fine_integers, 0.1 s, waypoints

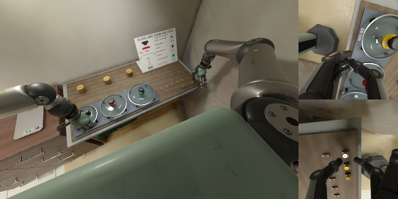R 510 -630 70, -1 0 -100, -100 -6 1, 28, tips 0 -24 145, 23 102 129, 0 22 147, -23 102 129. L 407 227 156, 0 0 -100, 98 20 0, 0, tips 0 10 142, 23 0 145, 0 -6 147, -23 0 145. Base. Camera 115 -27 736, 47 -20 -86, -38 -92 0
51006,-63008,6987,22787,-21524,-116,2776,0,-2376,14471,2303,10226,12948,0,2170,14680,-2303,10233,12935,40736,22667,15580,-19813,-24360,-20,0,0,1017,14156,2303,23,14469,0,-553,14682,-2303,33,14472,0,0,0

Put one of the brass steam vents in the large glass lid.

51341,-62850,5539,22736,-21578,-109,2830,0,-2365,14478,2303,10211,12957,0,2149,14678,-2303,10224,12945,40728,22724,15570,-19881,-24367,-13,0,0,154,13774,2303,408,14299,0,209,14380,-2303,401,14304,14,-23,0
